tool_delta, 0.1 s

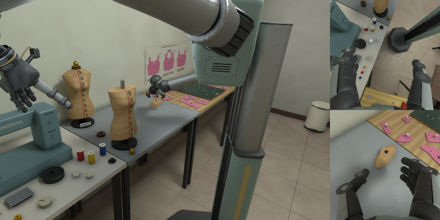R -41 558 1490, -2 68 73, 98 -14 16, 75, tips 0 -47 145, 23 45 146, 0 45 146, -23 45 146. L -334 262 593, 26 87 42, 94 -14 -31, 126, tips 0 76 145, 23 -74 147, 0 -74 147, -23 -74 146. Base. Camera 674, 2 41 91, 100 -5 0

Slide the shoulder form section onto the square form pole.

R511502533486497513501t500500500i500500500m500500500r500500500 L500500500t500499500i500499499r500500500 B500500500
